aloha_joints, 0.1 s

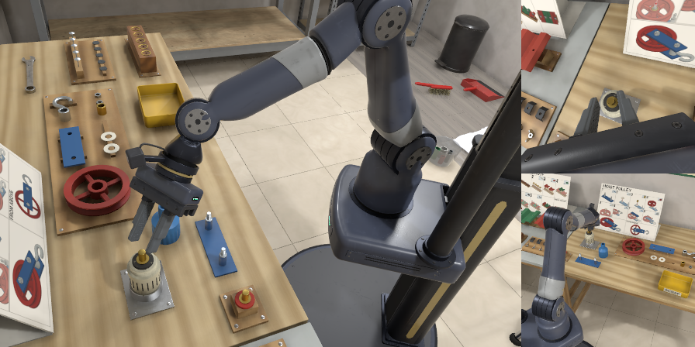R joints -34 35 78 35 38 124, 513 399 944, 23 58 -78, 92 -38 -1, 30. Torso joints 412. Base. Camera 292 831 1543, 7 -74 -67, -98 -19 10
[-0.592, 0.618, 1.367, 0.608, 0.661, 2.166, 0.27, 0.412, 0.000, 0.000, 0.000]

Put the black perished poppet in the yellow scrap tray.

[-0.597, 0.650, 1.370, 0.631, 0.630, 2.139, 0.25, 0.412, 0.000, 0.000, 0.000]
